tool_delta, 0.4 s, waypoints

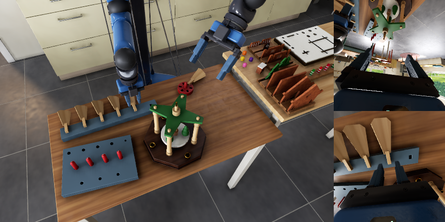R -145 706 597, 0 100 1, 93 0 38, 33. L 117 437 500, -50 72 -47, 69 0 -73, 94. Base. Camera 1512, -1 79 61, 100 1 0

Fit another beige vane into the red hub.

R499498539500500500500 L500500500 B500500500
